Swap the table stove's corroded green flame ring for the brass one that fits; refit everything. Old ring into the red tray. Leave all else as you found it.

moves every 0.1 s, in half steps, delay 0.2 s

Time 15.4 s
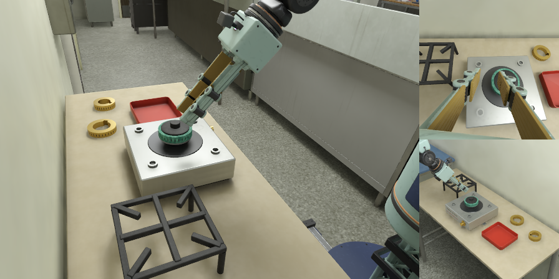C534 R493581405439578486480501598044e584404408

R493514529502508501500
R494510511
R499504504504504501503
hold
hold
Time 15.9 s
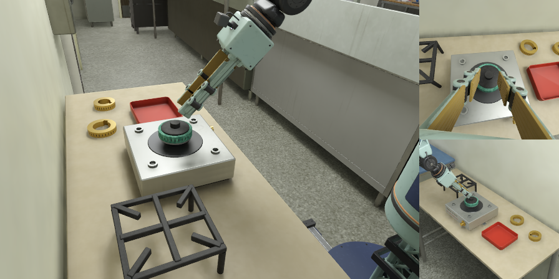C534 R492583413438578490485500599044e582406412

R500500500501500498500
hold
hold
hold
R490510499
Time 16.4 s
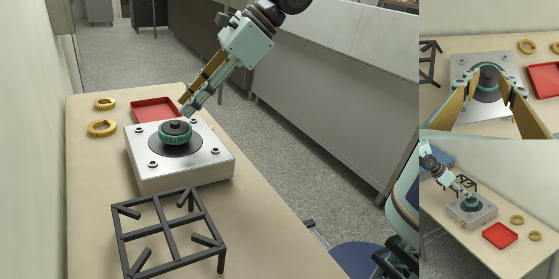C534 R492583413438578491485500599047e582406412

R482522498
R474534496
R472534495
R476532496
R482522498
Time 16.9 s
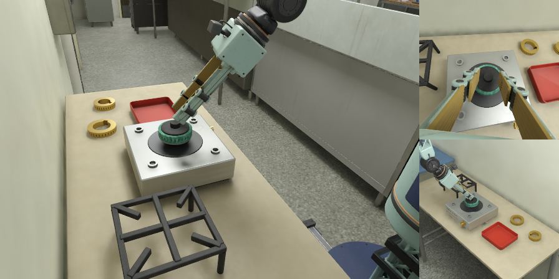C534 R488588412438578491485500599047e577409412

R492510499
hold
hold
R500500500499500502460
R498500499500500500460
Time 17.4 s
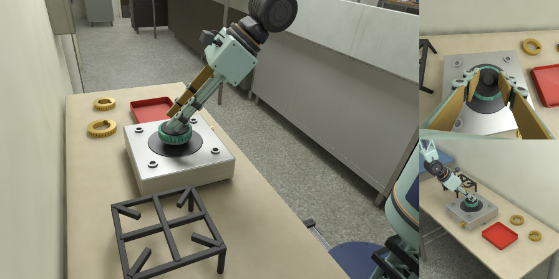C534 R485593412438578491485500599047e571414412

R500500500500500500460
R500500500500500500461
hold
R500500500
hold
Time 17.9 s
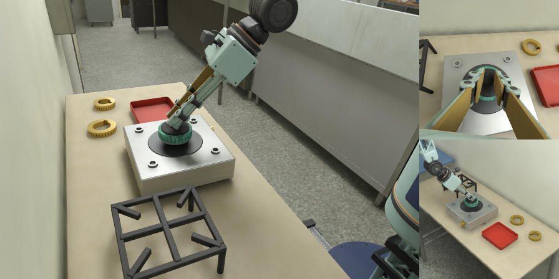C534 R485593412438578491485500599025e571414412

hold
R500488500
R498476499
R493464496
R484460491
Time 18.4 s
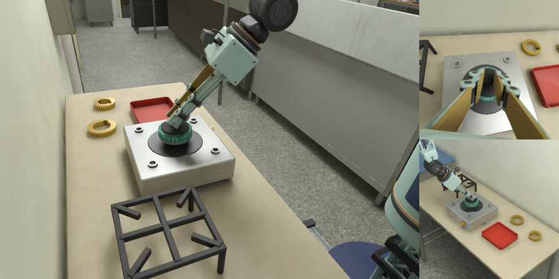C534 R485591412438578491485500599024e572413412

R459466476
R434478464
R420500455
R418514455
R418524453
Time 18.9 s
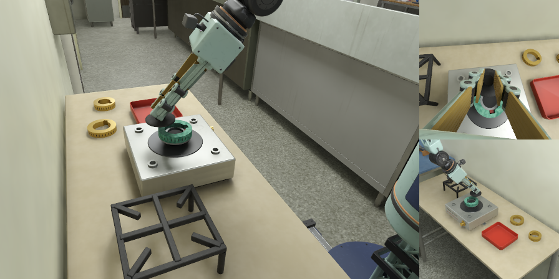C534 R474584406439579491485500599024e575410407

R420534454
R424542457
R429552460
R438566465
R448572471
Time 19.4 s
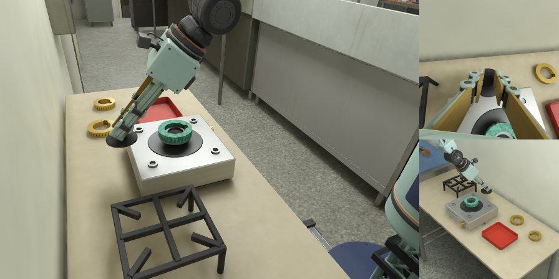C534 R452593393439579491485500599024e561421398

R461576479
R473570485
R486554491
R495536496
R500516500
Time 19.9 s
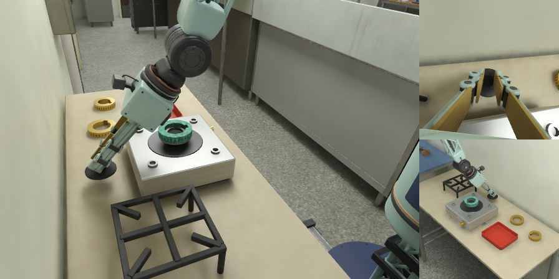C534 R440613387438578491485500599024e545439394

hold
hold
R502498501
hold
hold
